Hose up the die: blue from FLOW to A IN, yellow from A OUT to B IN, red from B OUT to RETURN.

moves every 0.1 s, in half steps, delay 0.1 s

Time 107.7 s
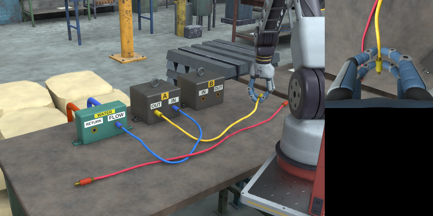C523 R596640599500600500409500542004t519491647i518511647m482514646r482487645e594506536

R415494482500446500500
R414500484499446502500
R415502485499446502500
R414506486500446500500
R416512490500446500500
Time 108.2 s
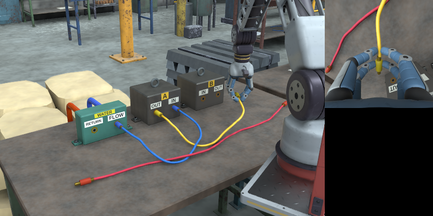C523 R572638595500600500401500489004t519491647i518511647m482513646r482487645e582504533

R426528502500446500500
R438540515500448500500
R456536525500458500500
R471524531499472502500
R482512526499486502500
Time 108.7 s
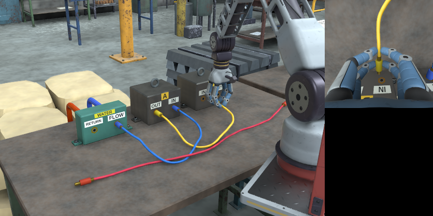C523 R554645597500600500416500446004t519491647i518511647m482513646r482487645e572510537

R487506518
R493500510
hold
R499500502
hold
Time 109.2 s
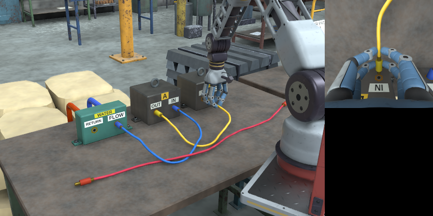C523 R551646601500600500419500441004t519491647i518511647m482513646r482487645e570514540

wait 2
R495500507
R491500513501500498500
R489500516
R490498515
R490500515
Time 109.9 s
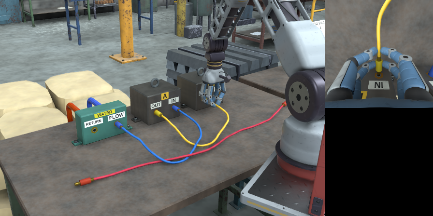C523 R550646603500600500419500441004t519491647i518511647m482513646r482487645e569515541

R489500516
R487500518
R486500520
R486500520
R486498520
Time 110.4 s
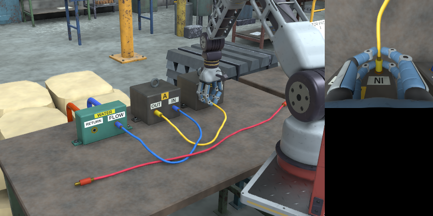C523 R547647607501600500419500441004t519491647i518511647m482513646r482486645e568518543

R487498518
hold
hold
R498498503
R502498497
R502500497
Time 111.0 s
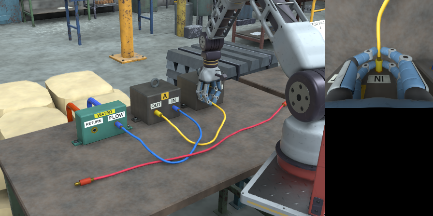C523 R547646608501600500419500441004t519491647i518511647m482513646r482486645e567519543

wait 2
Ri500459472m500463477
R500500500t499520488i500470482m500473485r500527486
Rt499500497i500494495m500494497r500505497
Rt500485500i500513499m500511501r500489501
Rt500482500i500517500m500514501r500487501
Rt500484501i500517501m500514501r500486501
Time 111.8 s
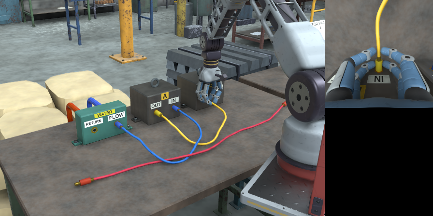C523 R547647608500600500419500441009t519487646i518512645m482515646r482484645e567518543

Rt500494500i500508500m500507500r500493500
Rt499500500i500502500m500501500r500499500
R505486493t500501500
R511466484t500501500
R532454469500508500500i500499500
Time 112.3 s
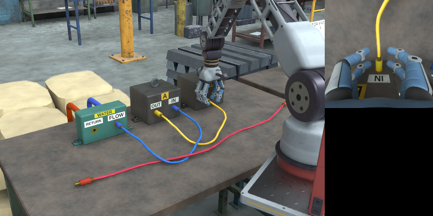C523 R547646607500600500419500441038t518473647i518527646m482527646r482473646e568517542

R555458456500520500500
R585470466500536500500
R605486493500548500500
R618498519497554500500
R619502532497556500500
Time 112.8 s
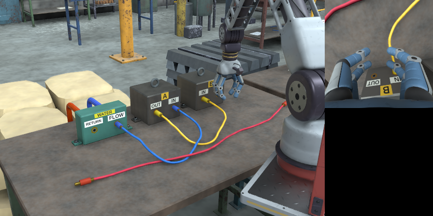C523 R567637601500600501406500466037t518473647i518526646m482527647r482474646e578507535

R619504539500558500500
R619504539501558498500
R619506539501556498500
R616510540500556500500
R616518540500556500500
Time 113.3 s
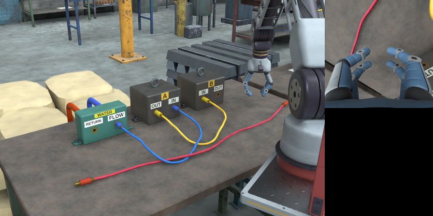C523 R595638609500600500401500512037t518473647i518526646m482527647r482474646e594510541

R616530537500556500500
R601538534501552498500
R581540527501544498500
R555536519501530498500
R536528511501516498500
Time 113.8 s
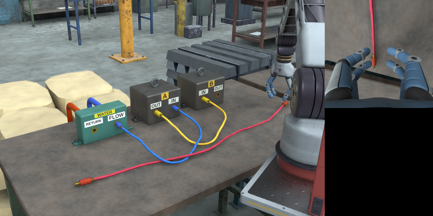C523 R623645618500600500417500556037t518473647i518526646m482527647r482474646e609521548

R520518507
R509508504
R502502501500500500500
R500500500
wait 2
R500516497t500502500i500499500m500498500r500501500
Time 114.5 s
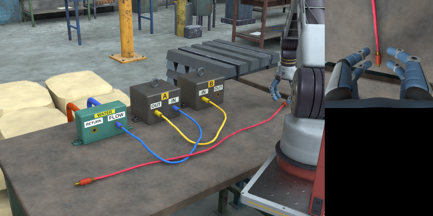C523 R628650620500600500422500562037t518473647i518526646m482527647r482474646e613525550

R499532494t500505500i500496500m500495500r500504500
R499536494t500505500
R500524497t500505500i500496500m500495500r500504500
R498516499t500505500i500496500m500495500r500504500
R500508500t500505500i500496500m500495500r500504500
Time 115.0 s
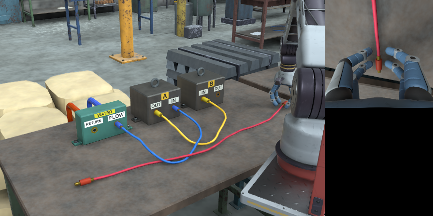C523 R628655619500600500422500562029t518478647i518523646m482522647r482477646e613528552

Rt500505500i500496500m500495500r500504500
Rt500505500i500496500m500495500r500504500
Rt500505500i500496500m500495500r500504500
Rt500505500i500496500m500495500r500504500
Rt500505500i500496500m500499500r500499500
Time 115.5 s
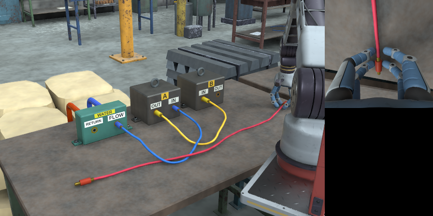C523 R628657619500600500422500562014t518487647i518517646m482515647r482483646e613528552

Rt500505500i500496500m500500499r500499500
Rt500505500i500496500m500500499
Rt500506500i500495500
Rt500507499
Rt500508499i500494499
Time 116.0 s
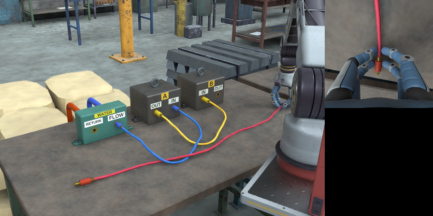C523 R628656619500600500422500562006t518491648i518514647m482515646r482482647e613528552

Rt500505498i500496499m500499500r500502500
Rt500515492i500480491m500483493r500518493
Rt500525485i500465480m500468484r500532484
Rt500532479i500457471m500461475r500539476
Rr500537477
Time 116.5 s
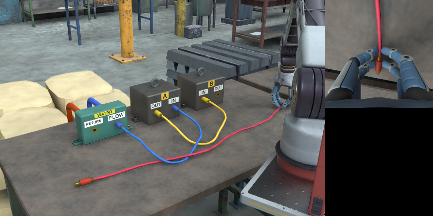C523 R628656619500600500422500562005t518493648i518514647m482514646r482485646e613528552

hold
R499500502
R497486500500498500500
R497470500500492500500
R492450497500480500500
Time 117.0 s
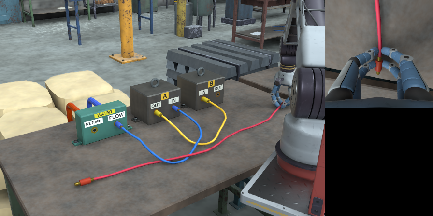C523 R628655619500600500421500561004t518493648i518514647m482513646r482487645e613528552

R483440493500468500500
R462434488500458500500
R441440483500452500500
R422458475500448500500
R414476474500448500500
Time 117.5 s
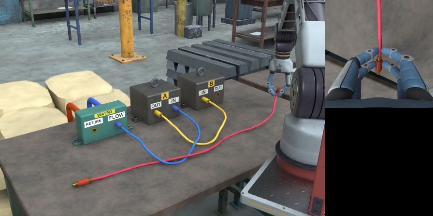C523 R620641617500600500407500536004t518493648i518514647m482513646r482487645e608517545

R409490473497448500500
R409496473497448500500
R407500472499448502500
R409502470499450502500
R409504473500450500500
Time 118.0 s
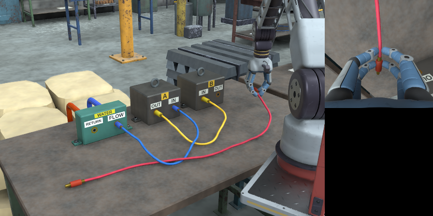C523 R594638609500600500401500484004t518493648i518514647m482513646r482487645e595510541

R409510480500448500500
R417526493499448502500
R430540509499450502500
R450538523500460500500
R465528529500474500500
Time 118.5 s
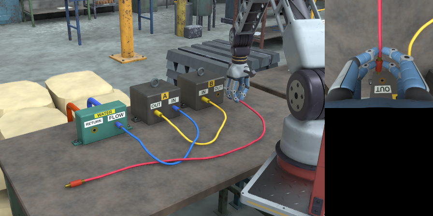C523 R573644607500600499419500442004t518493648i518514647m482513646r482487645e583512542

R480514525500486500500
R489504519
R495500511
R497500505
hold
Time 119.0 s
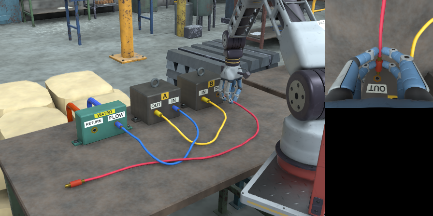C523 R569647612500600499424500435004t518493648i518514648m482513646r482487645e580518546

hold
hold
R494498508
R490496515500502500500
R489498516
R491500513
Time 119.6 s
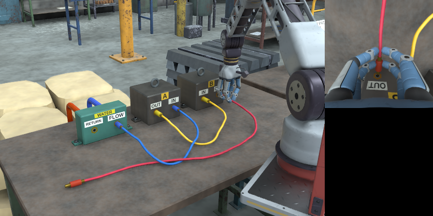C523 R568646615500600499424500435004t518493648i518514648m482513646r482487645e579519546

R490500515
R489498516
R486498520
R486500520
R486500520
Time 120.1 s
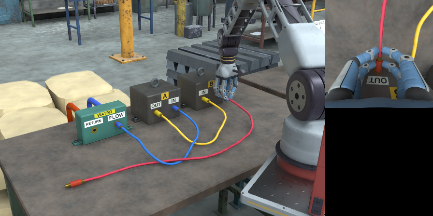C523 R565646618501600499423500436004t518494648i518514648m482513646r482486645e578521548

R486498520
hold
hold
R498498503
R502498497
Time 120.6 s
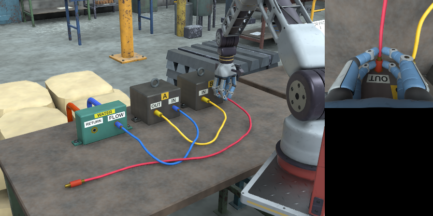C523 R565646620501600498424500436004t518493648i518514648m482513646r482487645e577523549

R501498496
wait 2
Rm500463476
R500500500t500520487i500468481m500473485r500526486
Rt500498496i500492494m500495496r500505497
Rt500482499i500510499m500511501r500489501
Rt500480500i500515500m500514501r500487501
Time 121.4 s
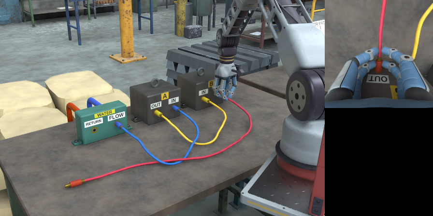C523 R565646619500600499423500436005t518493647i518513647m482513646r482486646e577522549

Ri500516501m500515501r500487501
Rt500494500i500507500m500507500r500494500
R501496498t500499500m500502500r500499500
R507478490t500501500i500499500m500499500
R514460476
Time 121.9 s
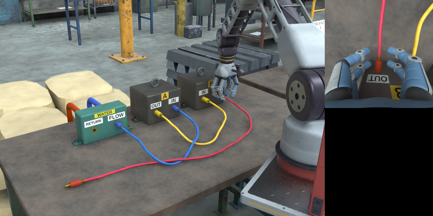C523 R565646619500600499424500435039t518473646i518527646m482528646r482473646e577522548

R520456448500494500500
R513464422498486499500
R482476407498480499500
R443490404500476500500
R420498405500474500500
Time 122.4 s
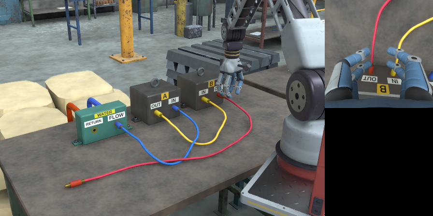C523 R566637604501600499429500429037t518473646i518526646m482527646r482473646e579509538

R412500409500474500500
R410502412498474499500
R410502412498474499500
R410502412499474502500
R410502412499474502500
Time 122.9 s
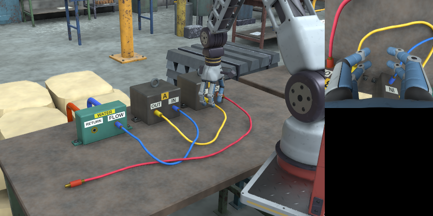C523 R543637581502600500448501415037t518473646i518526646m482527646r482473646e566501525

R410502412499474502500
R410502412499474502500
R410502412499474502500
R410502412499474502500
R410502412499474502500
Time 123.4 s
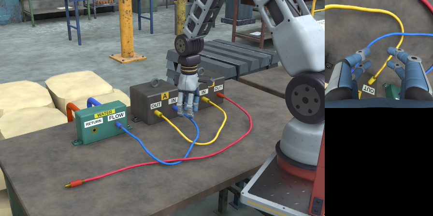C523 R522637560501600500467500406037t518473646i518526646m482527646r482473646e554499514

R410502412500474500500
R410502412500474500500
R410502412499474502500
R410502412497474500500
R410502412497474500500
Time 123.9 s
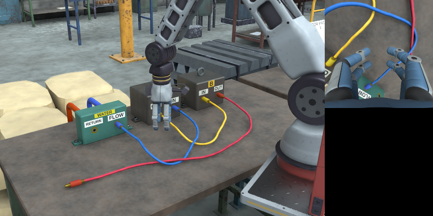C523 R495638535501600501493501400037t518473646i518526646m482527646r482473646e541500501

R410502412499474502500
R412502414499474502500
R410502412499474502500
R410502412499474502500
R410504412500474500500
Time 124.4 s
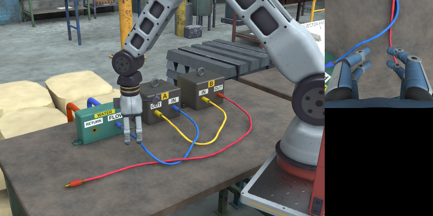C523 R472638513501600500517500401037t518473646i518526646m482527646r482473646e528504489

R410510415500474500500
R412520416499474502500
R415530419499476502500
R430538429499478502500
R446540445499482502500
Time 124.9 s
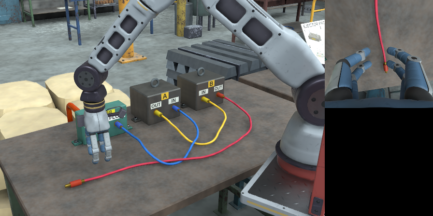C523 R448642491501600500539500408037t518473646i518526646m482527646r482473646e515514477

R464534465499488502500
R476526478
R488512489
R495506497
hold
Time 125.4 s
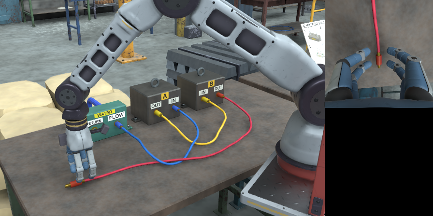C523 R439650482501600500548500412037t518473646i518526646m482527646r482473646e507523473

hold
hold
R502516501t500501500i500499500m500499500r500501500
R502530504500498500500t500504500i500495500m500496500r500504500
R502534504t500504500
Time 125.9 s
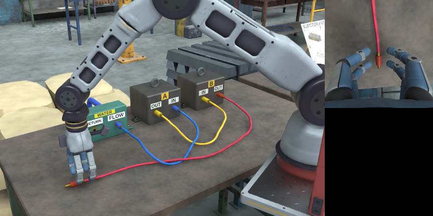C523 R439652482500600500547500412036t518474646i518526646m482526646r482474646e507524473

R502524501t500504500i500496500m500496500r500504500
R502514501t500504500i500496500m500496500r500504500
R500508500t500504500i500496500m500496500r500504500
Rt500504500i500496500m500496500r500504500
Rt500504500i500496500m500496500r500504500
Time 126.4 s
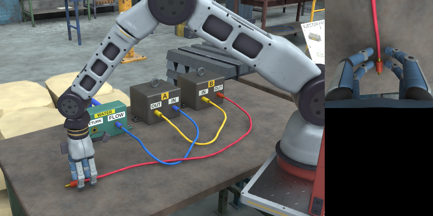C523 R439657482500600500548500412022t518481646i518519646m482520646r482480646e505527473

Rt500504500i500496500m500496500r500504500
Rt500504500i500496500m500496500r500504500
Rt500504500i500496500m500496500r500504500
Rt500504500i500496500m500499500r500499500
Rt500504500i500496500m500501500r500499500
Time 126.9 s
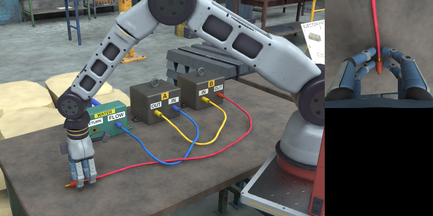C523 R439657482500600500548500412010t518487646i518514646m482516647r482484647e505527473

Rt500504500i500496500
Rt500505500i500495500
Rt500505500
Rt500506499i500494499
Rt500508496i500490495m500491497r500509497
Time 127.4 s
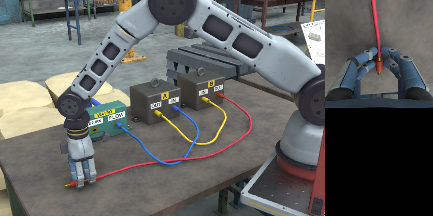C523 R439656482500600500548500412006t518490648i518512648m482517647r482483647e505527473

Rt500519490i500474486m500475489r500525489
Rt500528483i500461475m500463479r500536479
Rt500530481i500458471m500461476r500538476
Rm500462476
R500498500
R502486501500502500500
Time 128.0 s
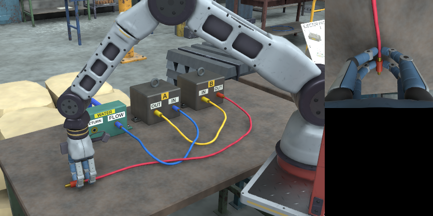C523 R439657482500600500548500412005t518491647i518512647m482514646r482487645e505527473

R500470503500508500500
R501454506500520500500
R504446512500534500500
R512442525500544500500
R516442540501552498500
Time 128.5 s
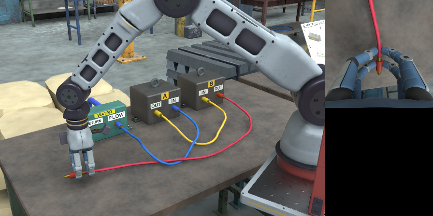C523 R439650483500600500539500408005t518491647i518512647m482514646r482487645e508522474

R520452555501554498500
R526468564501554498500
R528484571500554500500
R527492573500554500500
R526498574500554500500
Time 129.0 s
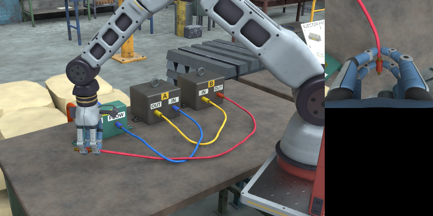C523 R445638498501600500488500401005t518491647i518512647m482514646r482487645e515514481

R527502573500554497500
R526508574500554497500
R520514573500554500500
R507528566500554500500
R494538557500552500500
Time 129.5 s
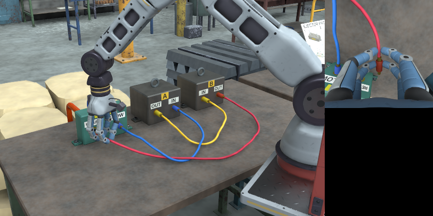C523 R452638515501600499447500415005t518491647i518512647m482514646r482487645e518515491

R485536546501542498500
R480522535500528500500
R482512526500514500500
R487504518
R491500509
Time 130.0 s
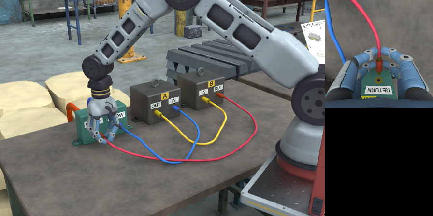C523 R449646528501600498419500441005t518491647i518512647m482514646r482487645e514523499

hold
R499500502
hold
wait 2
R495500507502502501500
R491498513
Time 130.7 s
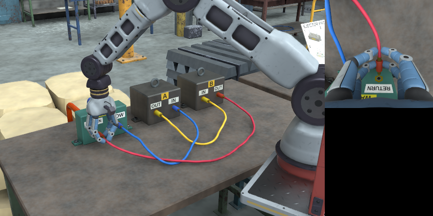C523 R448646530501600499420500441005t518491647i518512647m482514646r482487645e514524499

R489498516500500503500
R491500516
R490500518
R487500518
R487500518
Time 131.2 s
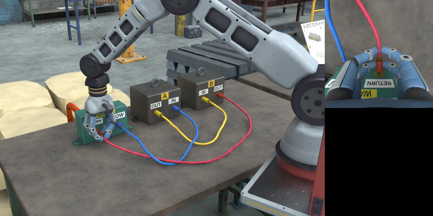C523 R445646534500600499419499441005t518492647i518512647m482514646r482487645e513526501

R486500520
R486498520
R486498517
hold
R491498509
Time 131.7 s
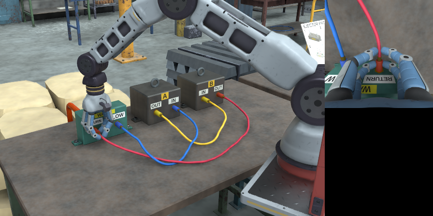C523 R443646537501600499419500441005t518492647i518512647m482514646r482487645e512529503

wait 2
R496498502
R502498497
R502498497
Rr500536477
hold
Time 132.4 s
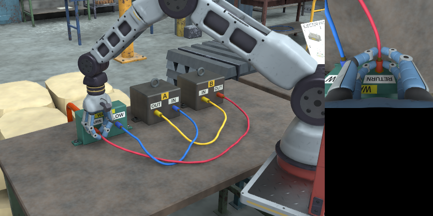C523 R443646537500600499419499441005t518492647i518512647m482514646r482488645e512529503

hold
Rt500525485i500461475m500466480r500533481
R500498500t500509493i500480488m500482491r500516491
Rt500489499i500505498m500504499r500494500
Rt500483500i500515499m500512501r500487501
Rt500482501i500518500m500514501r500485501
Rt500490501i500512501m500510501r500489501
Rt500498500m500504500r500496500
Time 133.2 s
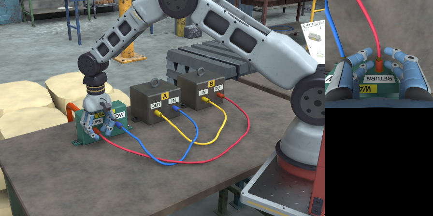C523 R443646537500600499419499441031t518476646i518523646m482523646r482477646e512528503

R501494498i500500501m500500501
R503478495t500501500m500499500r500501500
R508458489i500499500
R511440481
R516428474
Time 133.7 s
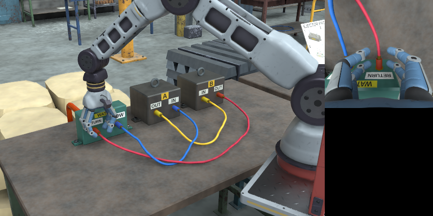C523 R444642536500600499419499441037t518474646i518527647m482527647r482473646e514525501

R522422469
R527420465
R528420461
R528424461
R525434464
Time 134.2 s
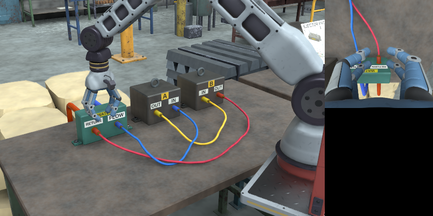C523 R449624528500600500419499441037t518474646i518526647m482526646r482473646e524510494

R520448472
R514462480
R509476487
hold
hold
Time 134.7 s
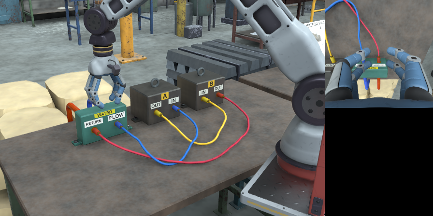C523 R454609520500600499419499441037t518474646i518526647m482526646r482473646e531501488

hold
hold
hold
hold
hold
